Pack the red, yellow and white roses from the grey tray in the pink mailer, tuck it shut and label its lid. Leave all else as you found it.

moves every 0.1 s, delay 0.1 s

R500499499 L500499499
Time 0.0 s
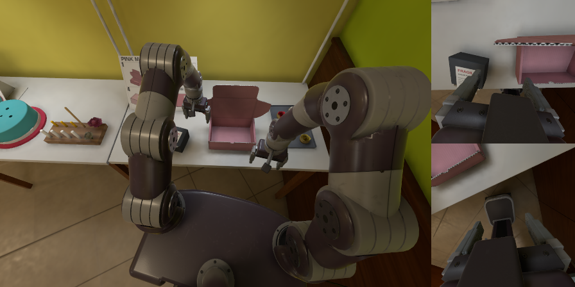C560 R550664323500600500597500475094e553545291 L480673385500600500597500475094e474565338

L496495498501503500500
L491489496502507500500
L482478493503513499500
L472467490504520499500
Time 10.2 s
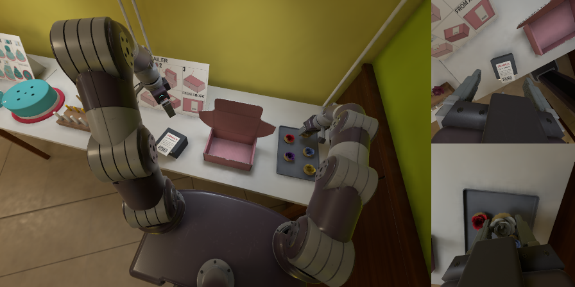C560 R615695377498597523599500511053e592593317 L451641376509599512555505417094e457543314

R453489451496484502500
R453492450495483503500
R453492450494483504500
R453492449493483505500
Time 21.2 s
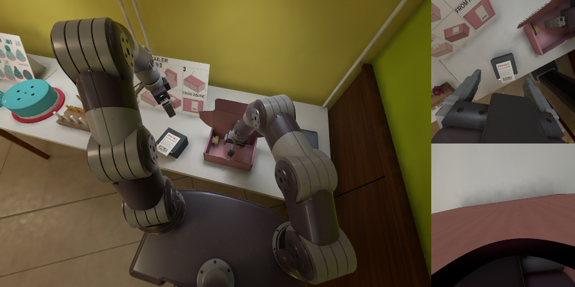C560 R525705368491596526596515478074e539588322 L452641376509599512555505417094e457543314

R504494498
R504494498
R503494498
R502496498
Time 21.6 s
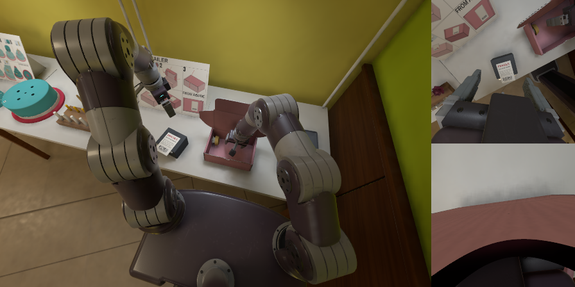C560 R526703368491596526596515478074e539587321 L452641376509599512555505417094e457543314

hold
hold
hold
R493495502499499502500
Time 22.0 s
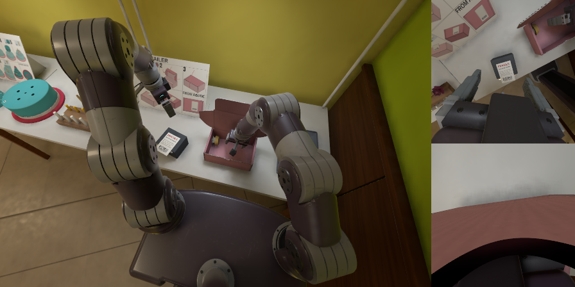C560 R527703368491596526596515478074e540586321 L452641376509599512555505417094e457543314

R485491505498499504500
R478490506498499504500
R474492507499499503500
R473496507
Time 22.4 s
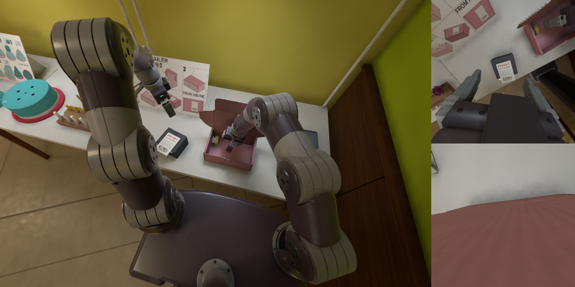C560 R520700370486596523596519479074e538586321 L452641376509599512555505417094e457543314

R475499506
R482504503
R490506502
hold
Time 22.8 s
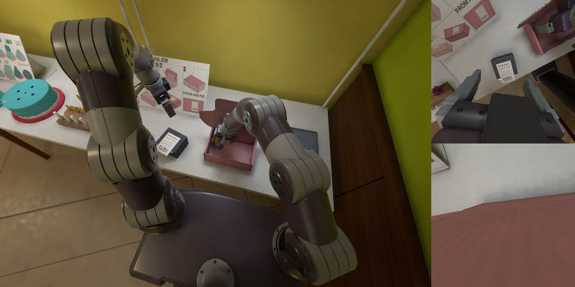C560 R510701373485596523596519479074e532589321 L452641376509599512555505417094e458543314

R499500500
R500499499
hold
hold
R501500499
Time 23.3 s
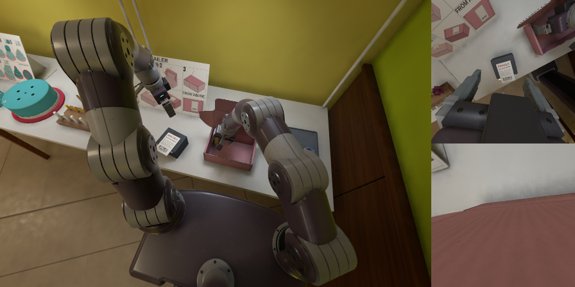C560 R510701373485596523596520479074e532590321 L452641376509599512555505417094e457543314

R501501499
R501501499
hold
R501501499
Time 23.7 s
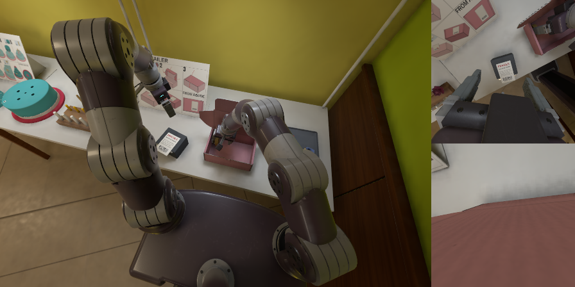C560 R510702373485596523596520479074e532590321 L452641376509599512555505417094e457543314

hold
R501501499
hold
R501499499
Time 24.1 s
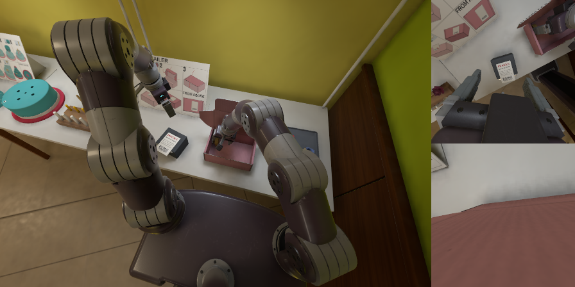C560 R510703373485596523596520479074e532591321 L452641376509599512555505417094e457543314

hold
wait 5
R500499498
R500500498
R500501499
